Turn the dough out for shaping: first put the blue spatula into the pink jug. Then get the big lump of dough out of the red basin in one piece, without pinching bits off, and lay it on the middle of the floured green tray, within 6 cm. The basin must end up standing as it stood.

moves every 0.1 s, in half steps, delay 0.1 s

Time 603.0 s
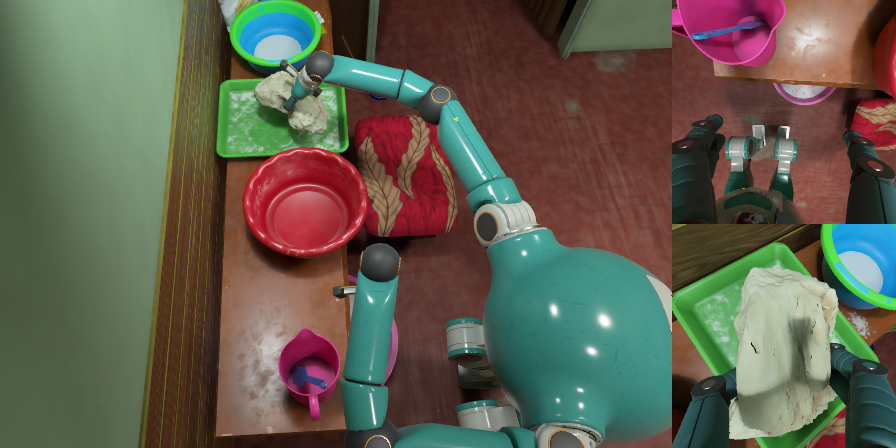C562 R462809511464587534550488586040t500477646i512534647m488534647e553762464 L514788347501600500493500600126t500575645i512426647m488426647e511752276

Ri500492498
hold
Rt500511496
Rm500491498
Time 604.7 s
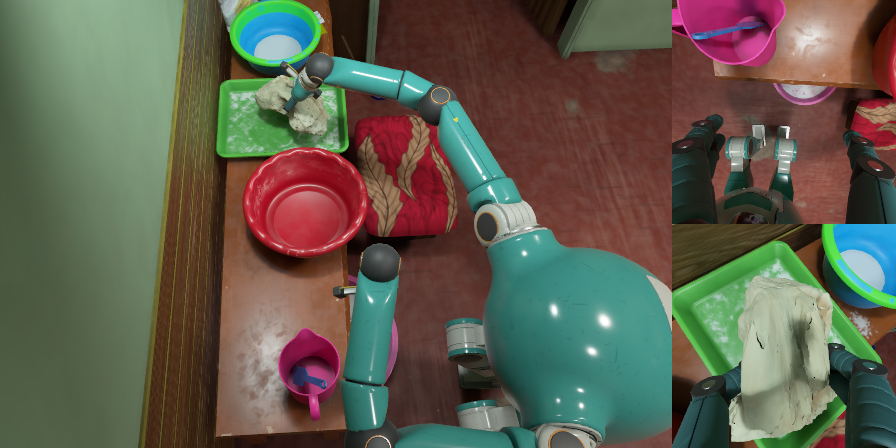C562 R462812511464587534550488586040t500477646i512534647m488534647e553763465 L514788347501600500493500600126t500575645i512426647m488426647e511752276

R488548507
R481540510501500502500
R476536513
R474538512
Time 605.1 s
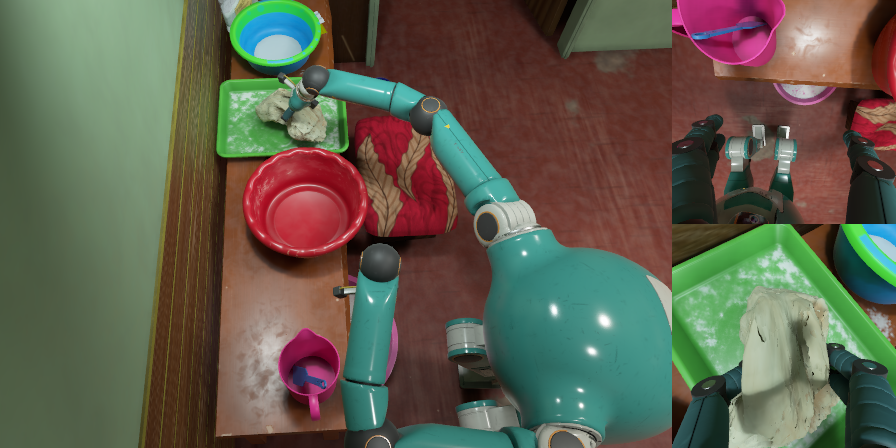C562 R458824514464587534550488586039t500477645i512534647m488534646e549771463 L514788347501600500493500600126t500575645i512426647m488426647e511752276

R477540509
R484538507
R488540505t500510497m500492499
R495530503t500499501i500501501m500500501
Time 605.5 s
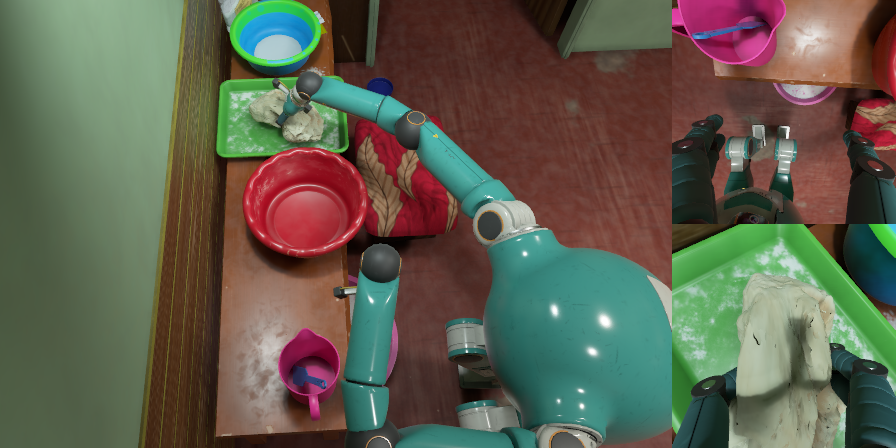C562 R454831516464587534551488585038t500478645i512533646m488533646e540778458 L514788347501600500493500600126t500575645i512426647m488426647e511752276

Rt500477503i500515502m500515502
Rt500462501i500525500m500525501
Rt500463499i500525499m500525500
R500508500t500470495i500516498m500522497
